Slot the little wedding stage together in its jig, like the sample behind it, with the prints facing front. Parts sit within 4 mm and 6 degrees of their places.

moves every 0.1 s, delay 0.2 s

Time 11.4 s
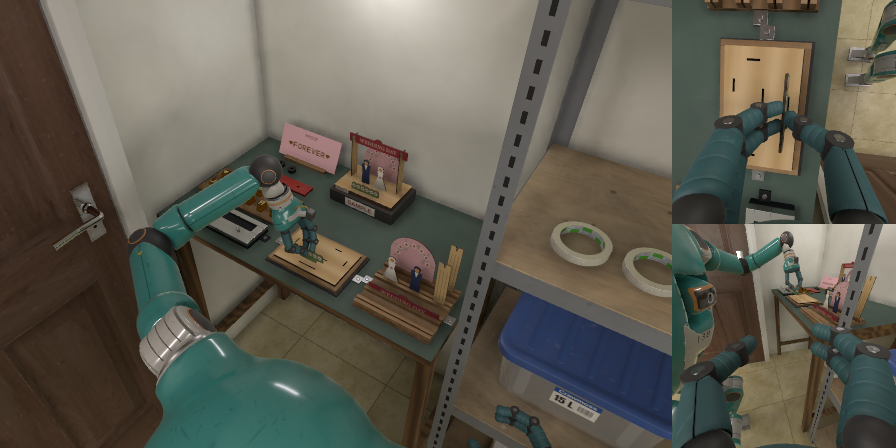C542 R566713354434510575575498566060t500461645i512538646m488538646e556755278 L480724475533594491447510416000t500506644i512493646m488493646e399696446

L501503500501500500500
hold
hold
hold
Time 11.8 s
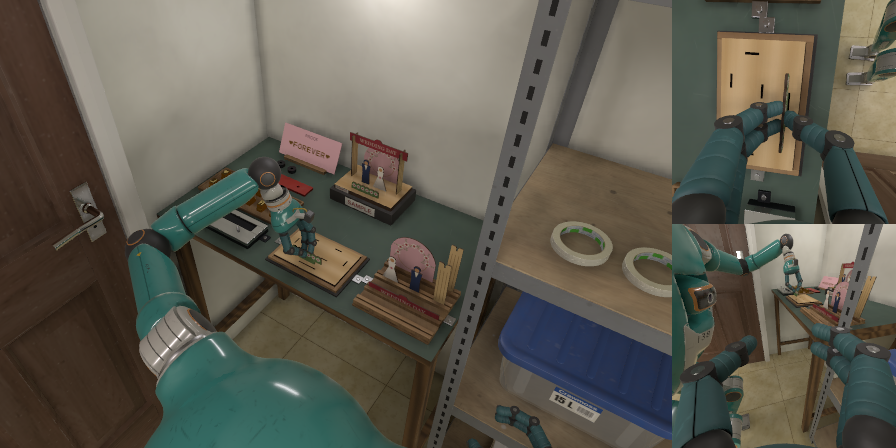C542 R566713354434510575575498566060t500461645i512538646m488538646e556755278 L480726475533594492447511416000t500506644i512493646m488493646e399696446

L500502499
L500503499
L500504499500500499500
L500505500
L500505500
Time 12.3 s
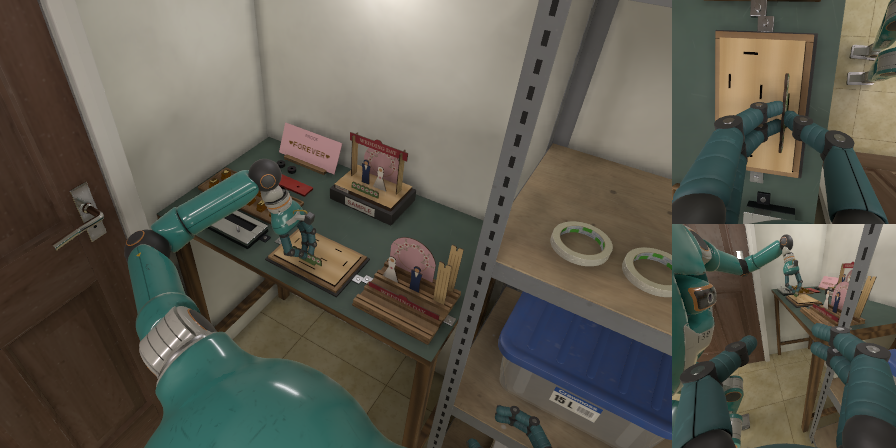C542 R566713354434510575575498566060t500461645i512538646m488538646e556755278 L480727475533594492447511416000t500506644i512493646m488493646e398697446

L500503500501500500500
L500502500
hold
hold
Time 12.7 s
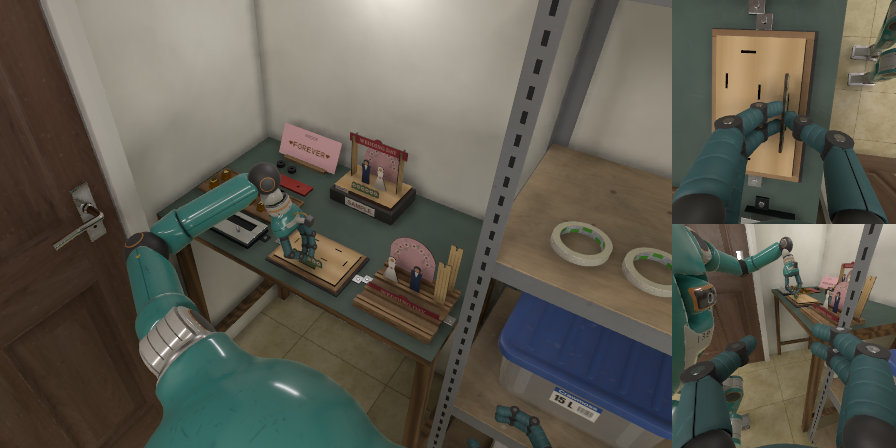C542 R566713354434510575575498566060t500461645i512538646m488538646e556755278 L480729474534594492447512416000t500506644i512493646m488493646e398697445

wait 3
L500501499
L499502499500499500500
L499502500
L500503500
L501505500
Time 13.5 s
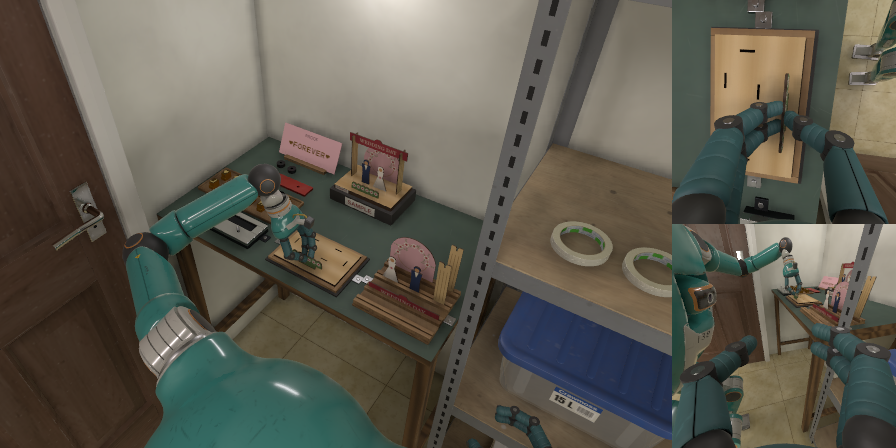C542 R566713354434510575575498566060t500461645i512538646m488538646e556755278 L480729474534594493448512416000t500506644i512493646m488493646e397698445

L500506500t500473482i500524486m500524486
L500505500
L500503500
L500502500
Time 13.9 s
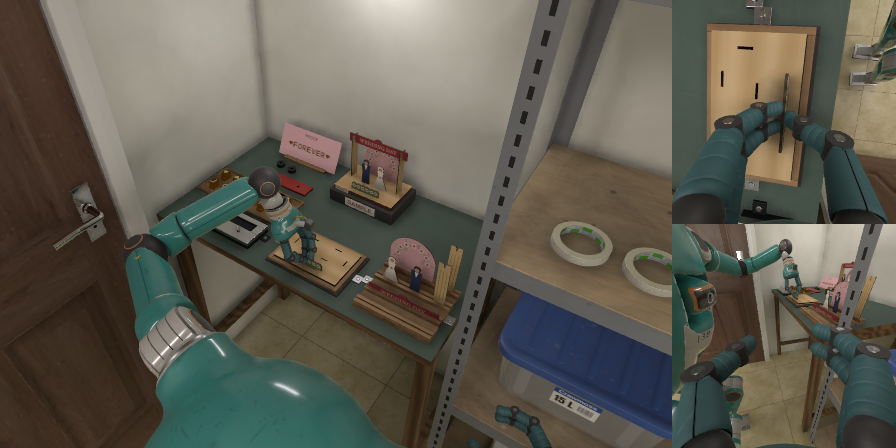C542 R566713354434510575575498566060t500461645i512538646m488538646e556755278 L480731474534594493448512415000t500506644i512493646m488493646e397699445

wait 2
Lt500485492i500513494m500513494
Lt500501500i500501500m500501500
Lt500501500i500499500m500499500
Lt500502500i500497500m500497500
